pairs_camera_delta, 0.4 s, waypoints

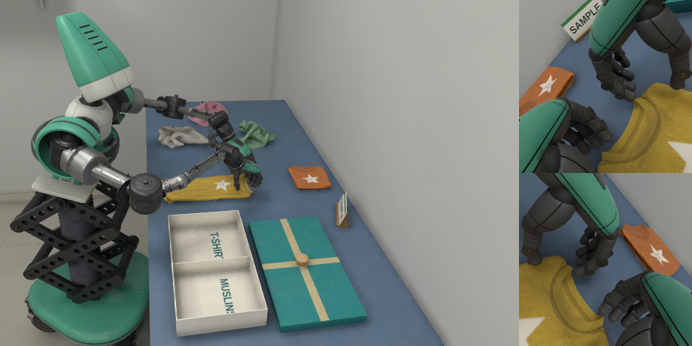R -58 44 1729, -9 82 57, 73 -33 60, 43, tips 15 18 125, 21 76 125, 4 76 126, -13 77 121, -28 79 109. L -78 -5 1814, -7 88 47, -95 -21 25, 44, tips 15 -17 124, 21 -76 125, 4 -77 125, -13 -77 122, -27 -79 110. Base. Camera 990, 7 -85 -52

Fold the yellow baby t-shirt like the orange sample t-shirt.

R: position x=-2 y=+24 z=+14 rotation rx=+0.0 ry=+0.1 rz=+0.0 grip=+1 thumb thumb_x=-1 thumb_y=-1 thumb_z=+0 index index_x=+0 index_y=+0 index_z=+0 middle middle_x=+0 middle_y=+0 middle_z=+0 ring ring_x=+0 ring_y=+0 ring_z=+0 little little_x=+0 little_y=+0 little_z=+0 | L: position x=-3 y=+22 z=+13 grip=+1 thumb thumb_x=+0 thumb_y=+0 thumb_z=+0 index index_x=+0 index_y=+0 index_z=+0 middle middle_x=+0 middle_y=+0 middle_z=+0 ring ring_x=+0 ring_y=+0 ring_z=+0 little little_x=+0 little_y=+0 little_z=+0 | base forward=+0 left=+0 turn_left=+0.0
